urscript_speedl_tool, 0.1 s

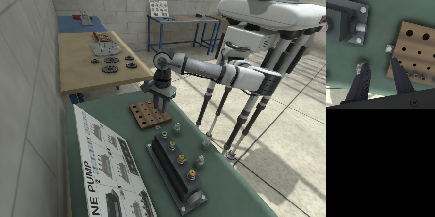R 21 434 525, 0 100 -1, -80 1 59, 33. Base. Camera 596, 5 64 77, 100 -8 0

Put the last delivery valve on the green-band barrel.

speedl(in_tool([-0.136, 0.180, 0.066, 0.00, 0.00, 0.00]), a=5)
rq_move(177)
set_base([0.000, 0.000, 0.00])
